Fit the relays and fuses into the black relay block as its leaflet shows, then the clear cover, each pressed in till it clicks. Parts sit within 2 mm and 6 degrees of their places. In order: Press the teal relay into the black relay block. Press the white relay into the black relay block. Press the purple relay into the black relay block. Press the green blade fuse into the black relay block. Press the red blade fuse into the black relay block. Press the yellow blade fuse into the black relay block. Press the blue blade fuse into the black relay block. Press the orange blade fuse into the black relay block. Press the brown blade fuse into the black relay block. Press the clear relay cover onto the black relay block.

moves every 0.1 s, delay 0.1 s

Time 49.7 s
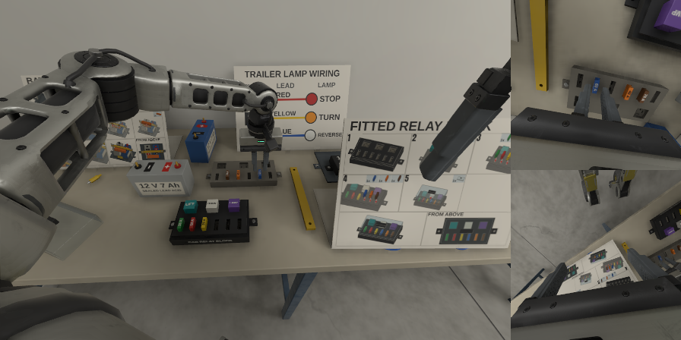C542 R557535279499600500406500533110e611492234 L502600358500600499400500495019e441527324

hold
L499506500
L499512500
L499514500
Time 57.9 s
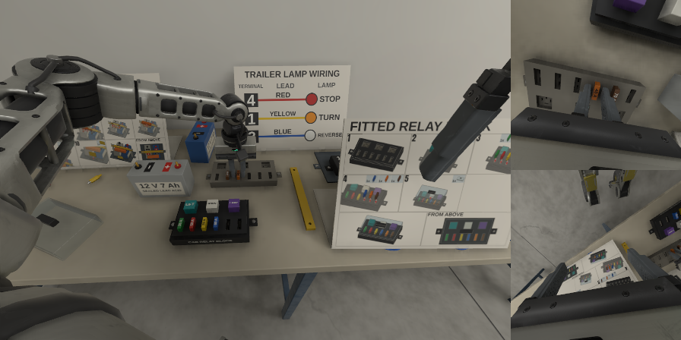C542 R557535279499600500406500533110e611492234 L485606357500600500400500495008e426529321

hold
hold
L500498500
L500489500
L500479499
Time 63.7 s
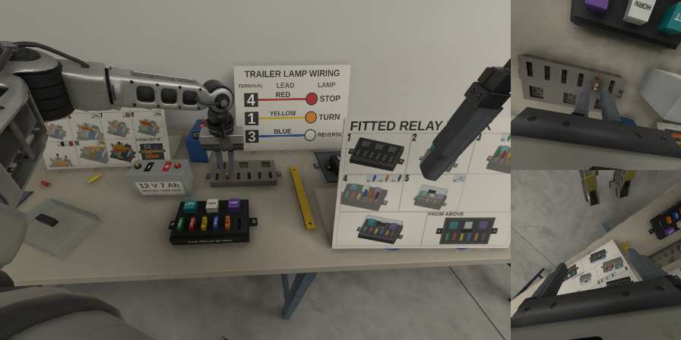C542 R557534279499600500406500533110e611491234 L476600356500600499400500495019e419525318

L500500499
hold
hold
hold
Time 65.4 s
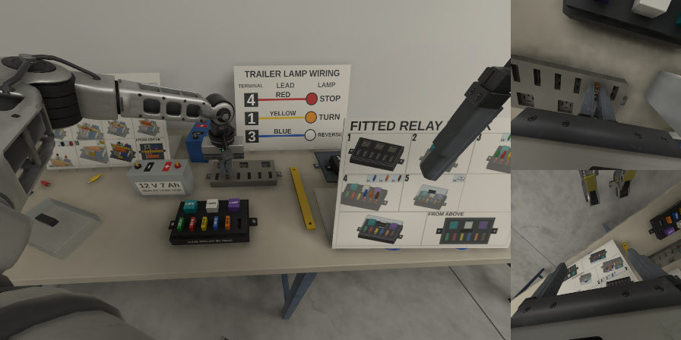C542 R557534279499600500406500533110e611491234 L476606356500600500400500495007e420528319

L500489500
L500479499
L501469495
L503464488
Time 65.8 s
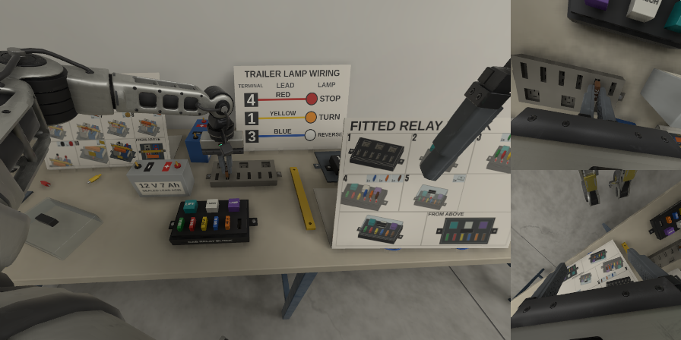C542 R557534279499600500406500533110e611491234 L477596355500600500400500495007e418525317

L508472472
L512485458e493488495
L513495450e495490496
L514499448
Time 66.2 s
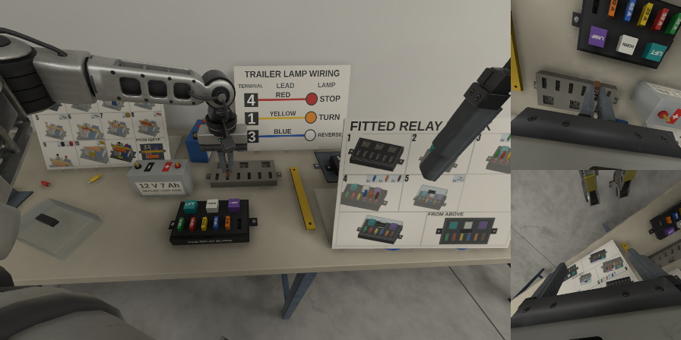C542 R557535279499600500406500533110e611492234 L481590340500600500400500495007e415520315

L514500447
L514501449
L513504454
L511510462
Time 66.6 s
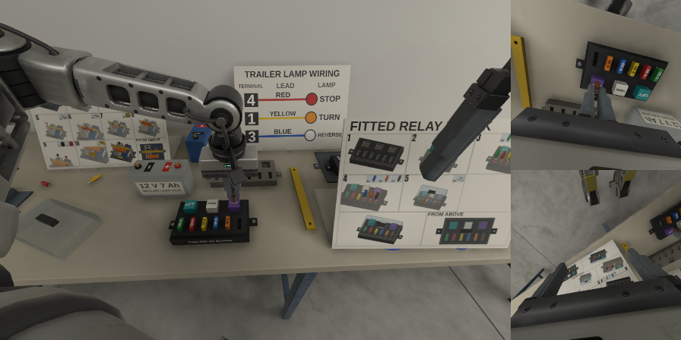C542 R557535279499600500406500533110e611492234 L487591318500600500400500495007e417519316

L506516477
L502520490e507505504
L501513498
L500505500
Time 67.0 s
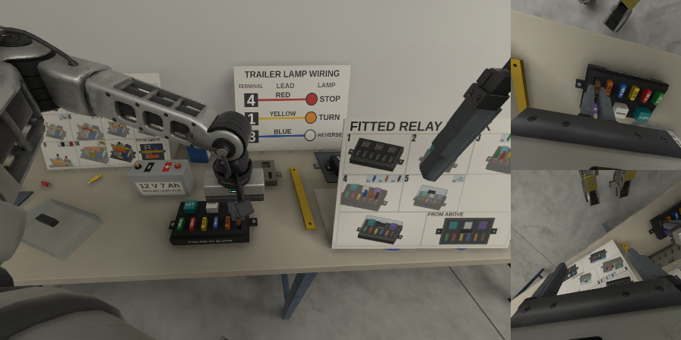C542 R557535279499600500406500533110e611492234 L489598312500600500400500495007e420521318

hold
hold
L500504501
L500508501
L500508501
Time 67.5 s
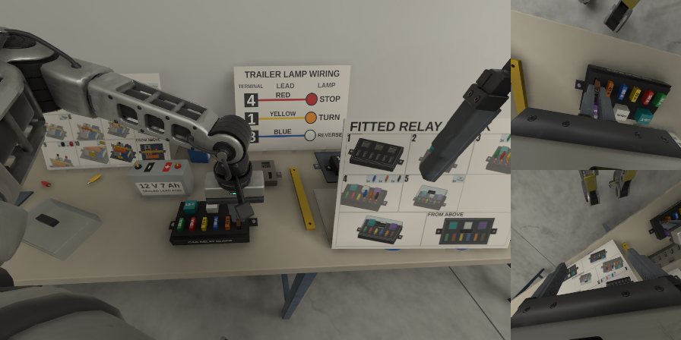C542 R557535279499600500406500533110e611492234 L489599312500600499400500495007e421522318

L500507501
L500507500
L500507500
L500513500
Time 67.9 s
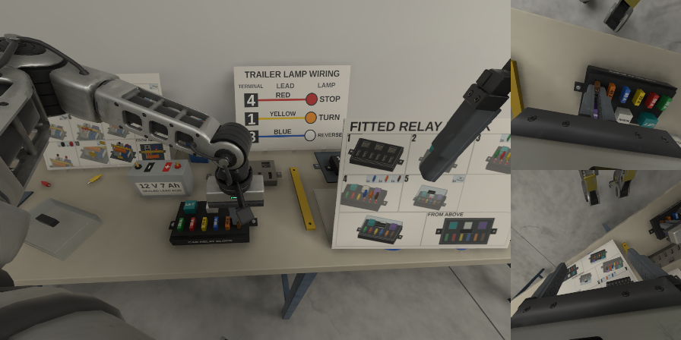C542 R557535279499600500406500533110e611492234 L489602312500600500400500495007e421523319

L500520500
L500517500
hold
L499506500
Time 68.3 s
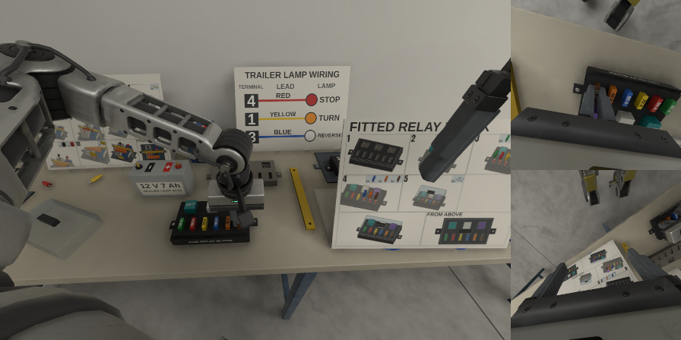C542 R557535280500600500406500533110e611492234 L489604313500600500400500495007e422524320

L499499500
L500497500
L500497500
hold
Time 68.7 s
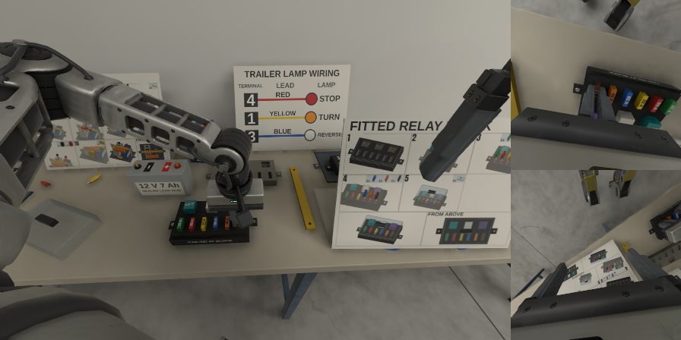C542 R557535279499600500406500533110e611491233 L489604312500600500400500495007e421524319

hold
L500497500500500500512
hold
hold
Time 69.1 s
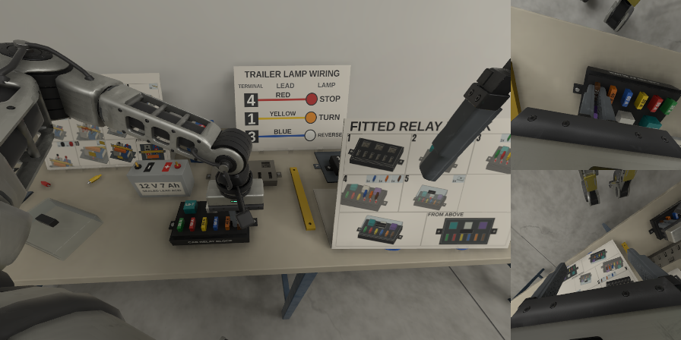C542 R557535279499600500406500533110e611492234 L489603312500600500400500495019e421524319

hold
L500499500
L500491500
L498481500
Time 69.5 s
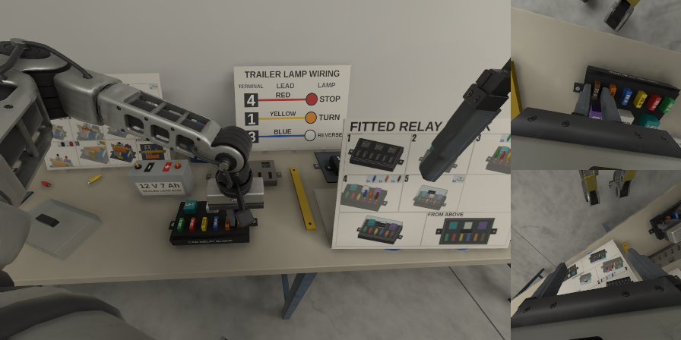C542 R557535279499600500406500533110e611492234 L489602312500600500400500495019e421523318

L488476500
L477477500
L464486500500496500500
L456495500500492500503e455503472
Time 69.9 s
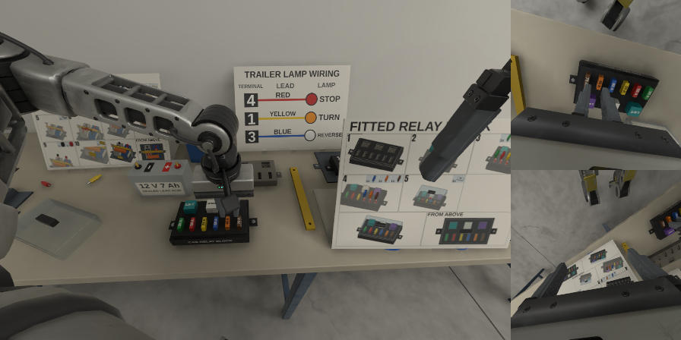C542 R557535279499600500406500533110e611492234 L477593312500600500400500491019e409520312

L452500500500488501500
L453500501500484501503
L454500501500482500500
L454500501500482500500
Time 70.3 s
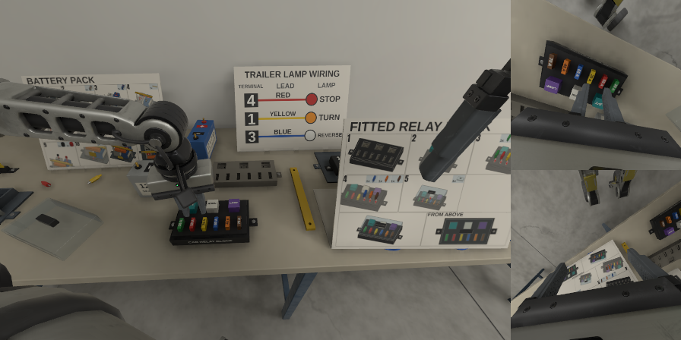C542 R557535279499600500406499533110e611492234 L459593312500600500404501471025e390526296

L454500500500483501500
L454500501500483501504
L454500501500482500500
L454500501500482500503e485524453
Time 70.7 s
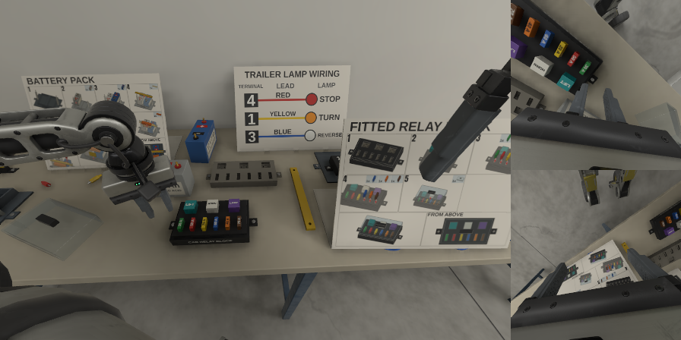C542 R557535279499600500406500533110e611492234 L440592313501600500415501447029e378535275

L454500501500482501500e489523456
L454500501500482501500e494520460
L454500500500482501500e497517463
L454500501500483501505
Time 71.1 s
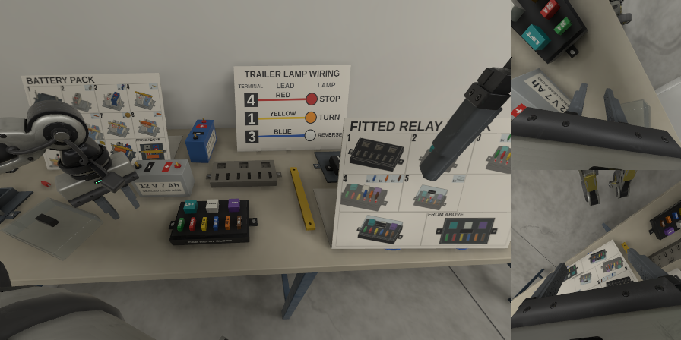C542 R557535279499600500406500533110e611492234 L420592313500600500432500426032e375544256

L454500501500483500500
L455500501500482500500
L454500500500482501500e502508481
L454500501500483501503e501503484
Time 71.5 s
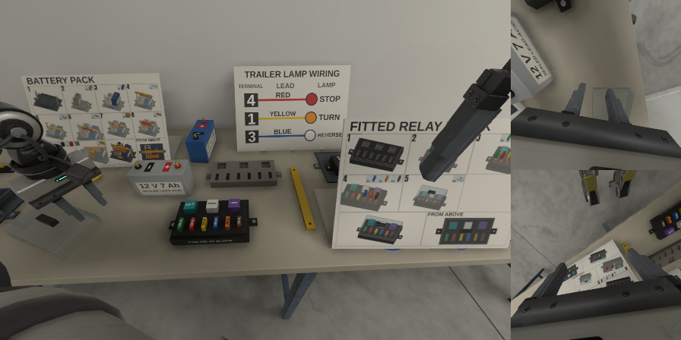C542 R557535279499600500406500533110e611492234 L400592313500600500454500411037e375548245

L453500501500486500500e501499488
L453500501500489500500e501500492
L453500501500494501500e500499495
L457501501e500499498
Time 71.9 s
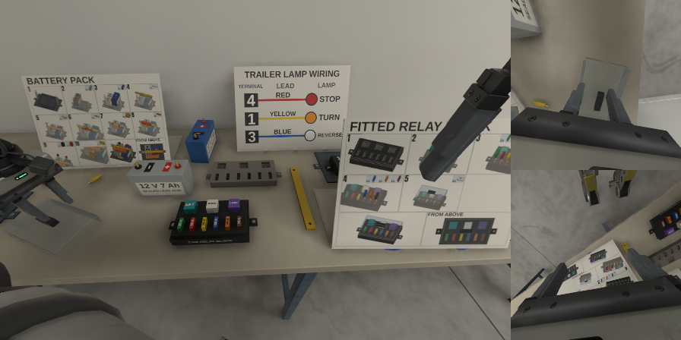C542 R557535279499600500406500533110e611492234 L380592313500600500469500405040e376547241

L470506501
L484511500
L495509500
hold
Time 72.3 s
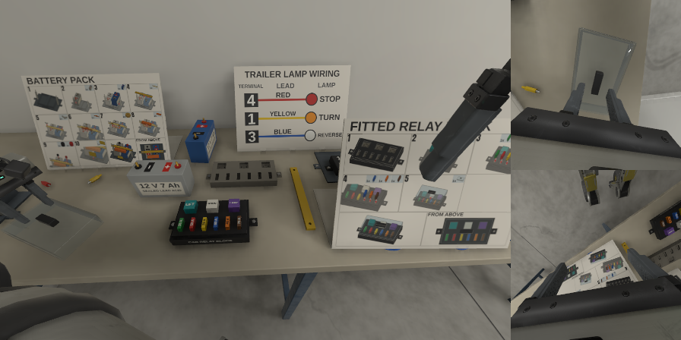C542 R557535279499600500406500533110e611492234 L371595313500600500469500405040e376547241

hold
hold
L500508500
L500515499
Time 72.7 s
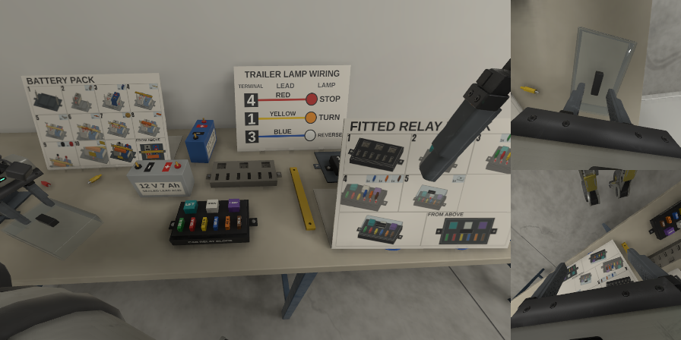C542 R557535279499600500406500533110e611492234 L371598313500600500469500405040e375547241

L500517498
L500515499e501504499
L500511500
L500506500
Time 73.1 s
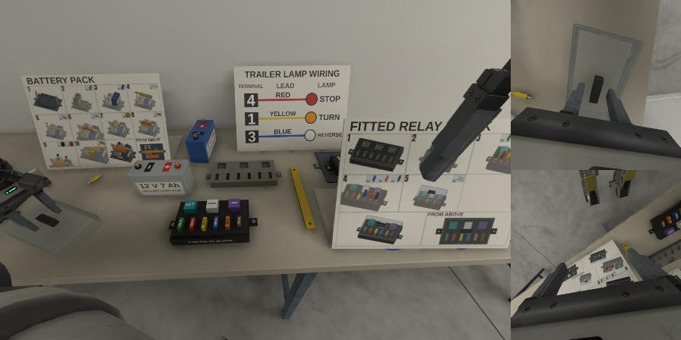C542 R557535279499600500406500533110e611492234 L371603312500600500469500405040e376548240

hold
hold
L500500500500500499460
hold
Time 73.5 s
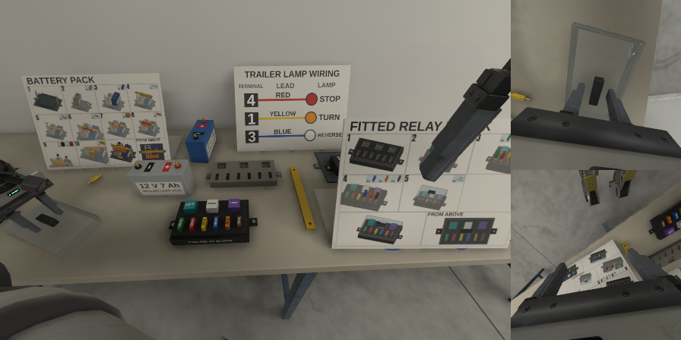C542 R557535279499600500406500533110e611492234 L371604312500600500469500405025e376548240

hold
hold
L500498501
L500489500
L501478500
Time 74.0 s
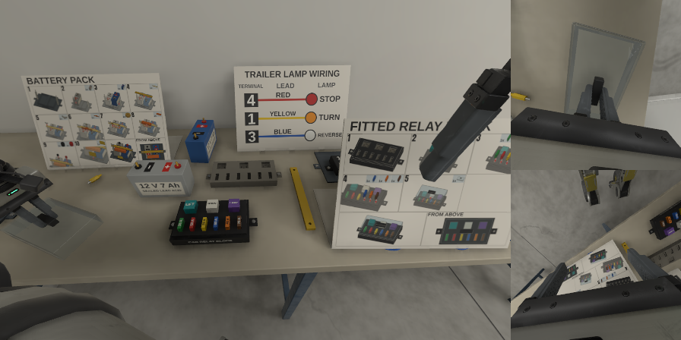C542 R557535279499600500406500533110e611492233 L371602312501600500469500405015e376548240

L505469498e499497502
L510465497e499494499
L525470493e498484494
L540479488500499500500e498481490
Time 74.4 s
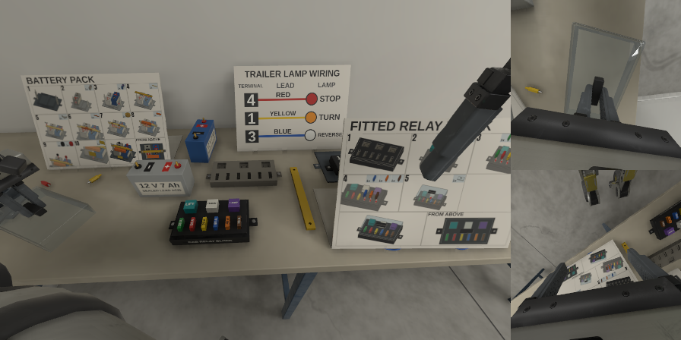C542 R557535279500600500406500533110e611492234 L376589311500600500469500405015e375544239

L550489484500496500500e500490491
L553494484500493500500e500490494
L553498485499492500500
L554500486499492499500
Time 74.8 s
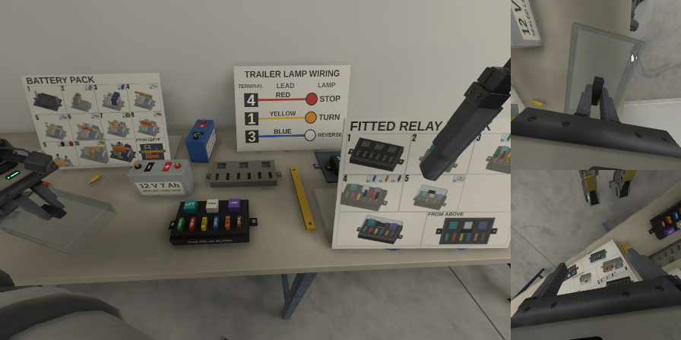C542 R557535279500600500406500533110e611491234 L398585305499600500477500403015e375539237

L555500490500492499500
L556500494500492499500e497498529
L556500499500492499500e498499542
L556500503500492499500
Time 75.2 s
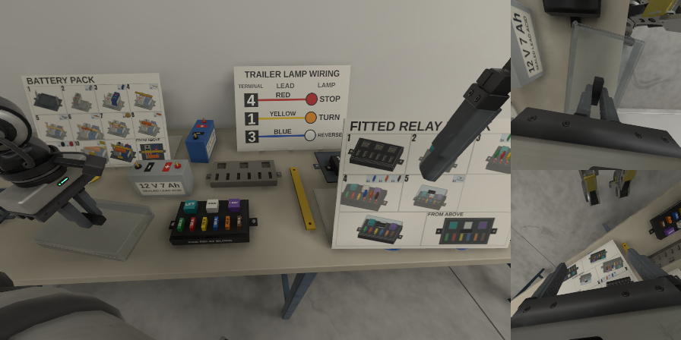C542 R557535279500600500406500533110e611492234 L422585302500600500489500401015e374538249

L555500508500492499500
L554500512500492500500
L554500516500492500500
L553500519500492499500
